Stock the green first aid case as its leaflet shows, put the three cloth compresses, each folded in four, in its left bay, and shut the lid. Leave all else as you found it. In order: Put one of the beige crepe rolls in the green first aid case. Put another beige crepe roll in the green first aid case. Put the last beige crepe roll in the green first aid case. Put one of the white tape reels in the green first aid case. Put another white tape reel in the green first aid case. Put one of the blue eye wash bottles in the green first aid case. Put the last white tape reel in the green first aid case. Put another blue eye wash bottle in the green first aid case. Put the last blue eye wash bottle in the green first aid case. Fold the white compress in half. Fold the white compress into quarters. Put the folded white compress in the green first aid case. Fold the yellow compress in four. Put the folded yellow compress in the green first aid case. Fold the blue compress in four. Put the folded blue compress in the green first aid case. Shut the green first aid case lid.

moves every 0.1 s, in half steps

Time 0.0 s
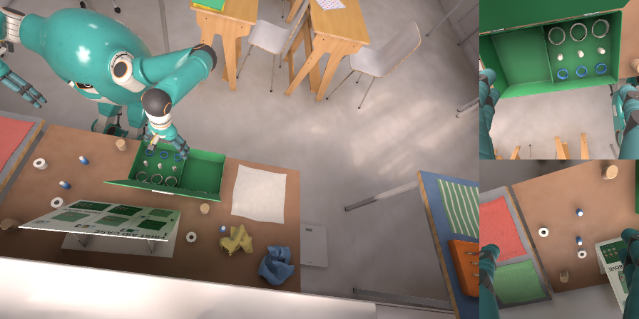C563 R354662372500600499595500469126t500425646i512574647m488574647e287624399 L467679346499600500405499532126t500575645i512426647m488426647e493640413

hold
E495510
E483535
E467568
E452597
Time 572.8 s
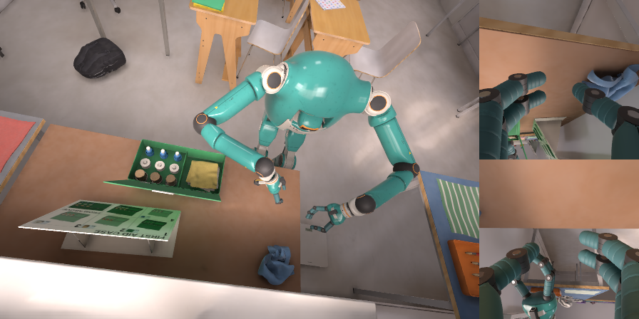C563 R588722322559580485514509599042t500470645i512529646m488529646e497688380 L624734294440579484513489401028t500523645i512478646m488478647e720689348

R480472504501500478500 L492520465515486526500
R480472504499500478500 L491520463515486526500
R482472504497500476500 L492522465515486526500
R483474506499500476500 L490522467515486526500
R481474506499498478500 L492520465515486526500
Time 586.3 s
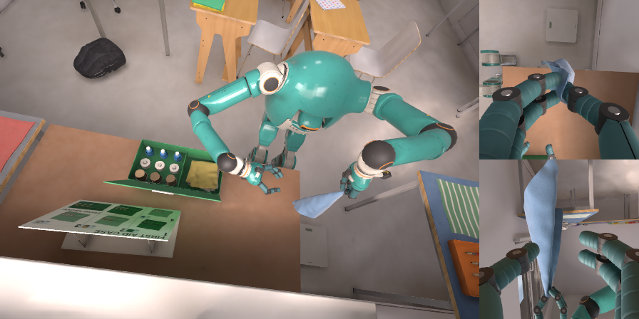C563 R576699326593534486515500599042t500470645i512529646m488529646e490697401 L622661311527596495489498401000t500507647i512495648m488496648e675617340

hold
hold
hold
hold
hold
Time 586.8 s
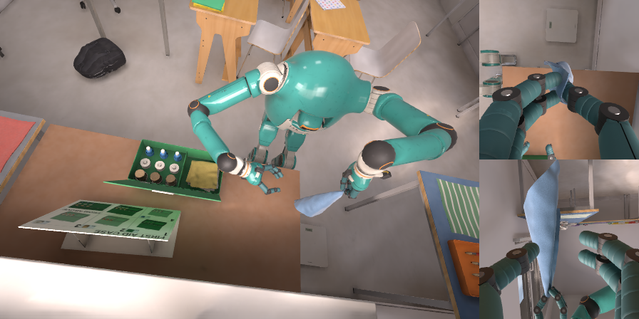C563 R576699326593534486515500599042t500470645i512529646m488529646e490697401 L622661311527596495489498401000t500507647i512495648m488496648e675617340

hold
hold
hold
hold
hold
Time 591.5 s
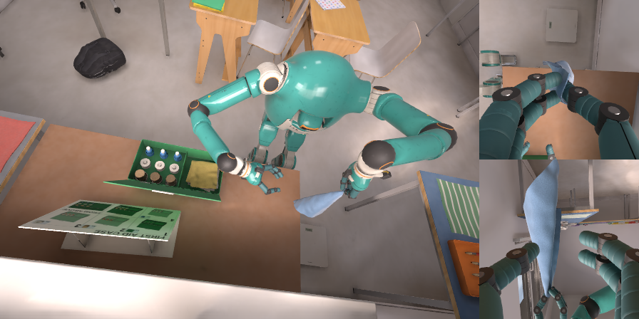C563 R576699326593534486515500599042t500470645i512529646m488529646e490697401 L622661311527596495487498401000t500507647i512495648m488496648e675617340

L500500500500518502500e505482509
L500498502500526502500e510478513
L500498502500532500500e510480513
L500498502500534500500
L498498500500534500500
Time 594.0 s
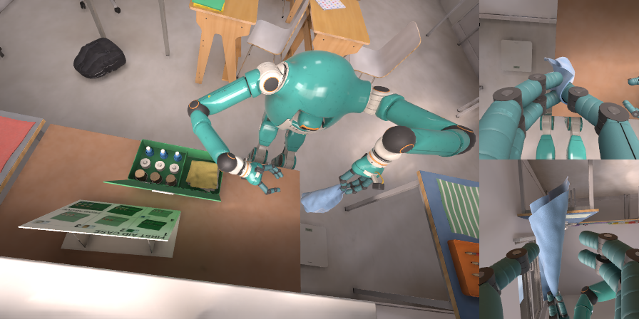C563 R576699326593534486515500599042t500470645i512529646m488529646e490697401 L622660311494597475401498514000t500507647i512496647m488496648e696619342

L500498500500534500500e514504502
L500500500500534500500
L500498500500536500500
L500500500500536500500
L500500500500534500500
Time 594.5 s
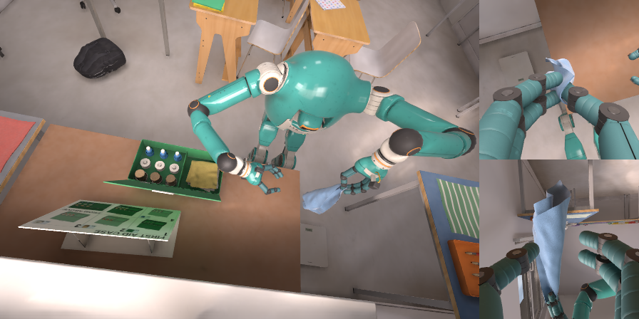C563 R576699326593534486515500599042t500470645i512529646m488529646e490697401 L621660312486597478411498546000t500507647i512496647m488496648e700622342

L500500500500534500500
L500498500500534500500
L500498500500532500500
L500500500500528500500
L500500500500520500500
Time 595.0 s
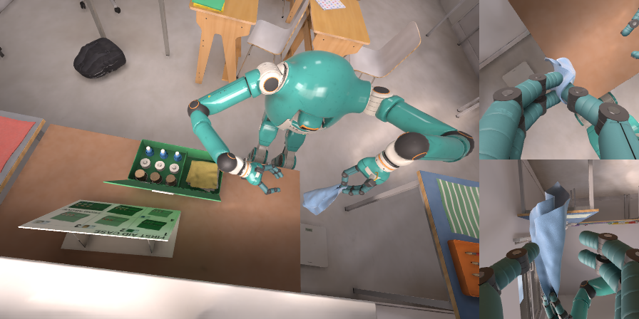C563 R576699326593534486515500599042t500470645i512529646m488529646e490697401 L621660312481597483429498570000t500507646i512496647m488496648e701625341

L500500500500514500500
hold
hold
hold
hold
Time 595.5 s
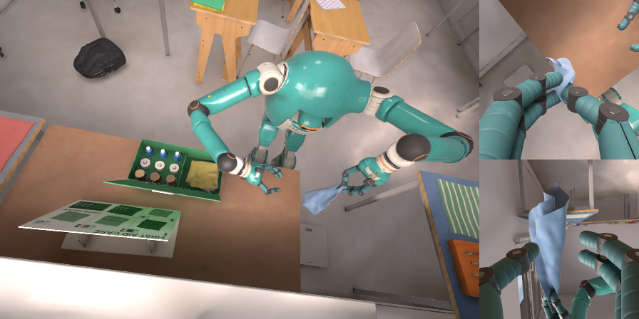C563 R576699326593534486515500599042t500470645i512529646m488529646e490697401 L621660312480597484434498575000t500507646i512496647m488496648e702625341

hold
hold
hold
hold
hold
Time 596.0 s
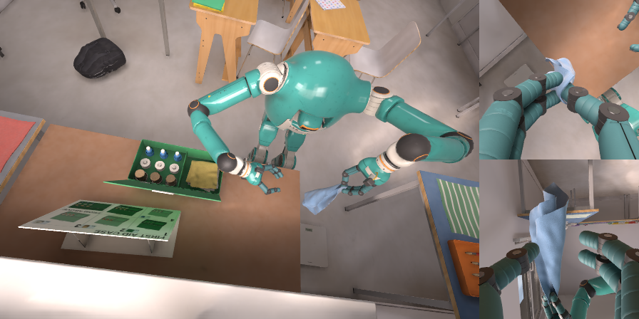C563 R576699326593534486515500599042t500470645i512529646m488529646e490697401 L621660312480597484434498575000t500507646i512496647m488496648e702625341

hold
hold
hold
hold
hold
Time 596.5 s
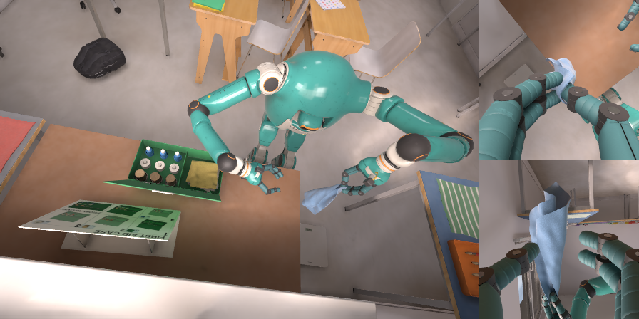C563 R576699326593534486515500599042t500470645i512529646m488529646e490697401 L621660312480597484434498575000t500507646i512496647m488496648e702625341

hold
hold
hold
hold
hold
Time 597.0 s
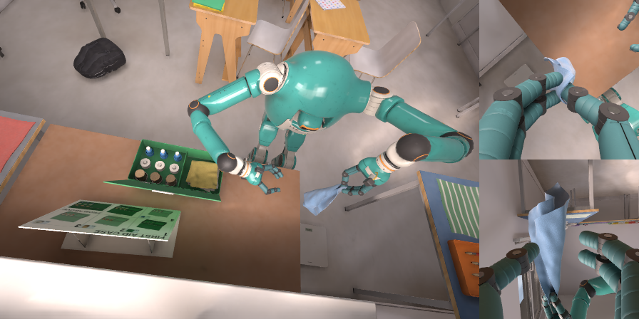C563 R576699326593534486515500599042t500470645i512529646m488529646e490697401 L621660312480597484434498575000t500507646i512496647m488496648e702625341

hold
hold
L500498500498504500500
L500498500498506502500
L500500502497510506500
L500500502495516511500
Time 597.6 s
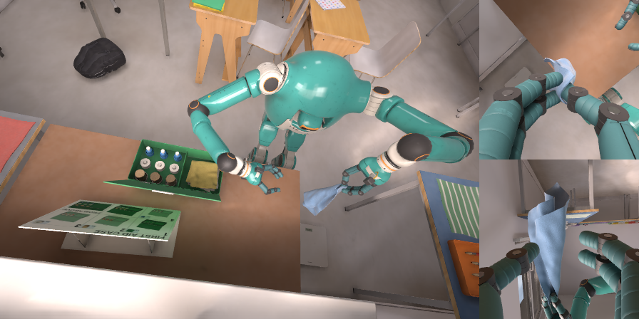C563 R576699326593534486515500599042t500470645i512529646m488529646e490697401 L621660312477596484437498578000t500507646i512496647m488496648e703626341

L502500502493520511500
L502500502494522513500
L502500502494522513500e531510510
L502500502494520513500
L500498504492522513500
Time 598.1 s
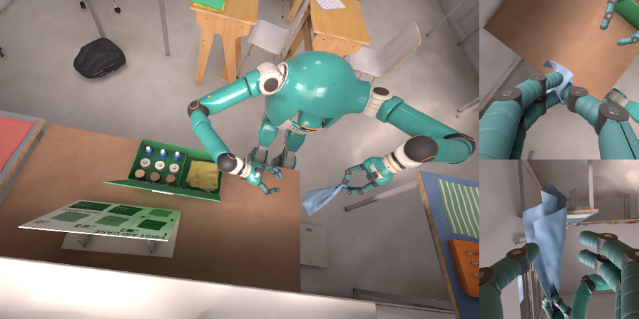C563 R576699326593534486515500599042t500470645i512529646m488529646e490697401 L621660312463591483454497589000t500507646i512496647m488496648e711630343

L500498504492522513500
L502500502494520513500
L502500502494522513500
L502500502496520515500
L502500502496520517500
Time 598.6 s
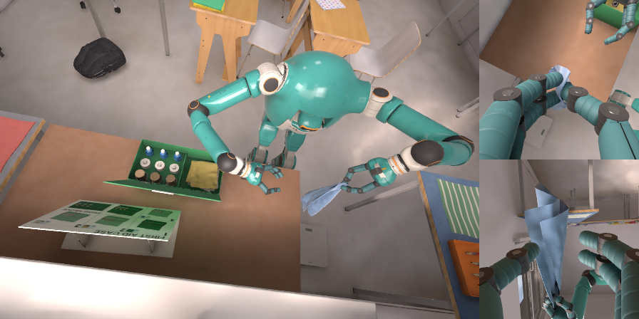C563 R576699326593534486515500599042t500470645i512529646m488529646e490697401 L621659313448585486473499596000t500507646i512496647m488496648e718635345

L502500502498520516500
L502500502498518518500
L500500502498518518500
L500502502500518518500
L500500500500518518500
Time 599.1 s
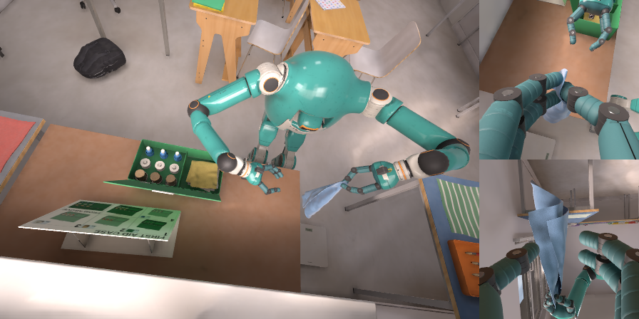C563 R576699326593534486515500599042t500470645i512529646m488529646e490697401 L621659314433574495491498600000t500507646i512496647m488496648e723642346

L502500500500518518500
L502500502498518518500
L502502502498518518500
L500500500500518518500
L500500500500516516500
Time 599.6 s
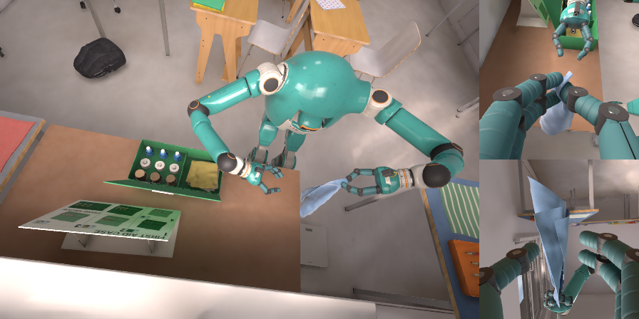C563 R576699326593534486515500599042t500470645i512529646m488529646e490697401 L621659315422562507508499600000t500507646i512496647m488496648e726650347

L500502500499512510500
L500502502499508506500
hold
hold
hold
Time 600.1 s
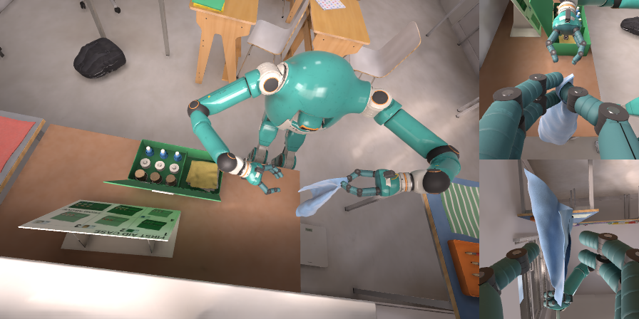C563 R576699326593534486515500599042t500470645i512529646m488529646e490697401 L621659315419557512515500599000t500507646i512496647m488496648e726653346

hold
hold
hold
hold
hold
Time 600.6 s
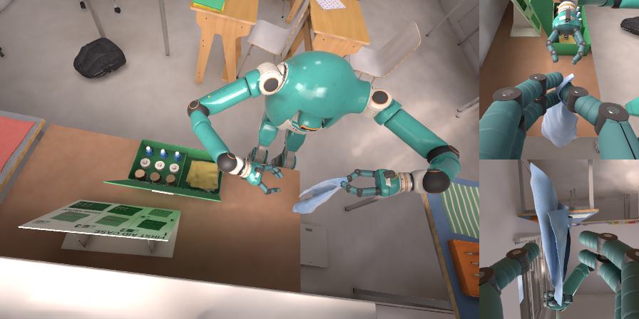C563 R576699326593534486515500599042t500470645i512529646m488529646e490697401 L621659315419557512515500599000t500507646i512496647m488496648e726653346

hold
hold
hold
hold
hold
